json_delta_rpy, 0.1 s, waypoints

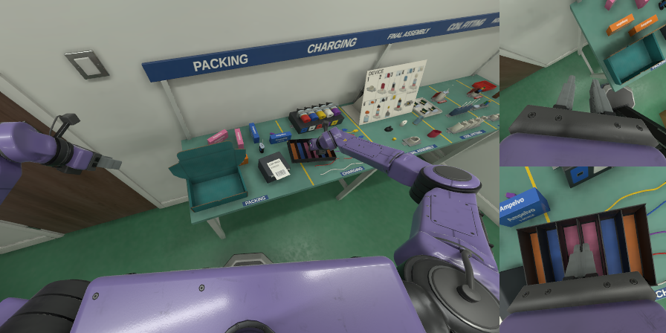R 650 -360 69, 49 1 -87, 2 -100 0, 3. L 447 417 304, 39 -17 -91, -42 -91 0, 30. Base. Camera 120 -5 742, 54 -3 -84, -6 -100 0

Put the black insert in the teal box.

{"right": {"position": {"x": -2.6, "y": 31.0, "z": 58.0}, "rotation": {"roll": 0.2, "pitch": 1.2, "yaw": -1.3}, "grip": 0.00}, "left": {"position": {"x": -0.1, "y": 0.3, "z": -0.2}}}
